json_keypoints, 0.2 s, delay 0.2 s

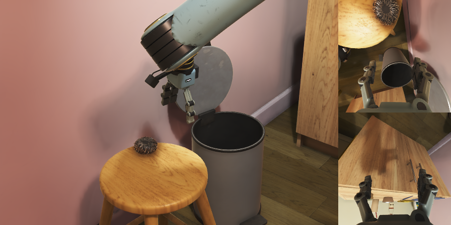R 548 -226 746, 50 0 -87, 0 100 0, 104. L 347 563 491, 9 8 -99, 71 69 12, 87. Camera -890 306 1234, 84 19 -51, 20 -98 -4
{"right": {"points": [488.5, -226.2, 850.4, 548.3, -288.1, 746.4, 548.5, -164.1, 746.5]}, "left": {"points": [337.1, 552.9, 609.8, 385.8, 600.0, 497.1, 309.1, 525.7, 484.2]}}

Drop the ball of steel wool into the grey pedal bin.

{"right": {"points": [488.6, -226.1, 850.5, 548.4, -288.2, 746.4, 548.6, -164.2, 746.5]}, "left": {"points": [271.3, 613.5, 607.4, 307.1, 657.2, 488.8, 230.0, 583.2, 486.4]}}
